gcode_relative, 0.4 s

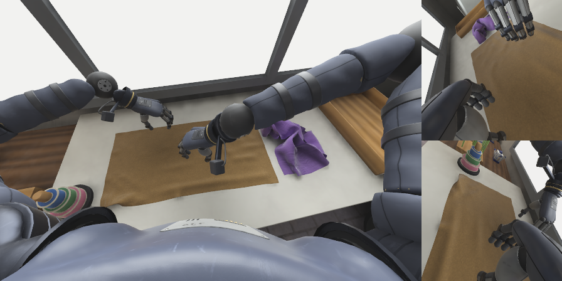R 319 62 105, -1 -2 -100, 19 98 -2, 54, tips 15 13 125, 21 81 125, 4 81 125, -13 82 122, -28 84 109. L 458 233 77, 0 1 -100, -22 98 1, 54, tips 15 -12 124, 21 -81 125, 4 -81 126, -13 -82 122, -28 -84 109. Base. Head 3 58. Camera 119 4 533, 53 3 -85, 6 -100 0

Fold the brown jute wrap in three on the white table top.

T1 G91 G1 X-43.7 Y75.2 Z-24.9 A-0.2 B0.0 C13.3 S53.8
T2 G91 G1 X0.1 Y-0.4 Z-6.6 A0.0 B0.0 C0.0 S53.7
